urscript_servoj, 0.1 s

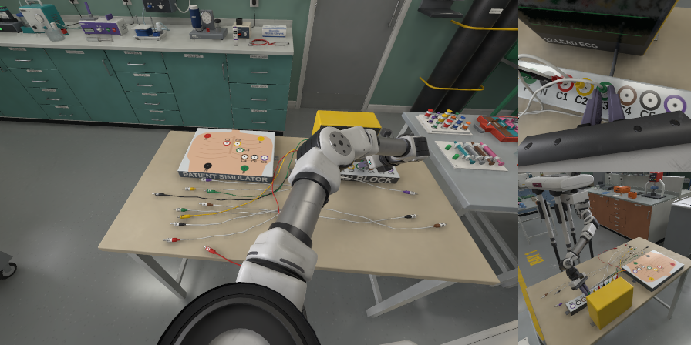R joints 32 96 118 57 105 73 79, 723 -544 883, 56 4 -82, 10 -100 1, 11. Torso joints 677. Base. Camera 245 -16 1468, 66 -15 -73, -22 -98 0
servoj([0.5617, 1.6687, 2.0664, 0.9877, 1.8300, 1.2661, 1.3754])
rq_move(229)
set_torso([0.677])
set_base([0.000, 0.000, 0.0000])

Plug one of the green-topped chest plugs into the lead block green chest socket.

servoj([0.5500, 1.6765, 2.0551, 0.9941, 1.8106, 1.2687, 1.3945])
rq_move(255)
set_torso([0.676])
